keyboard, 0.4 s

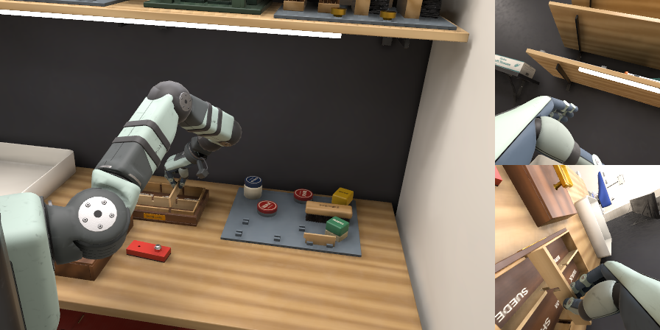R -172 624 1154, 0 97 26, -98 -5 17, 0, tips 12 31 104, 20 44 106, 5 45 105, -9 35 48. L -752 309 936, 81 14 57, 47 41 -78, 81, tips 13 10 103, 18 -89 104, 3 -89 105, -11 -90 102. Base. Camera 1496, 2 43 90, 100 -4 0

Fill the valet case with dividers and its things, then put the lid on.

R> a1 f2 k1 j1 x1
